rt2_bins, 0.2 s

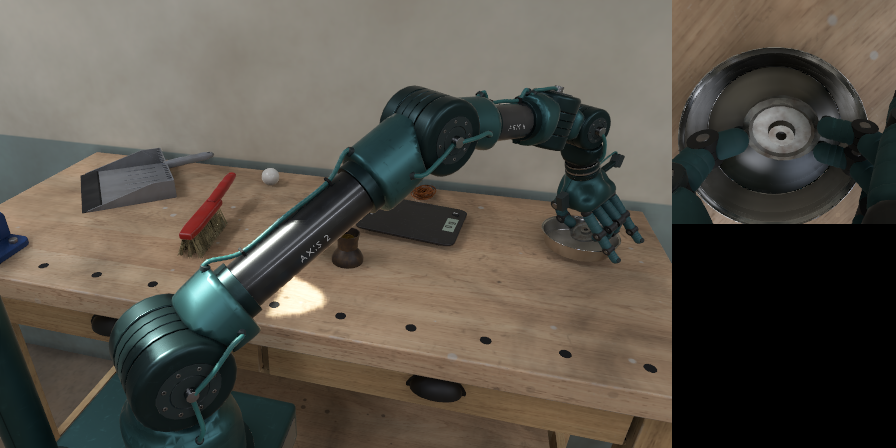R 622 -581 44, 20 -28 -94, -70 -71 7, 49, tips 0 -36 132, 35 87 141, 12 31 131, -12 30 130, -35 87 141. Camera -395 -315 562, 85 22 -48, 25 -97 0

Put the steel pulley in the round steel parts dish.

0 128 128 120 128 128 128 186 128 128 128 128 128 128 128 128 128 128 128 128 128 128 128
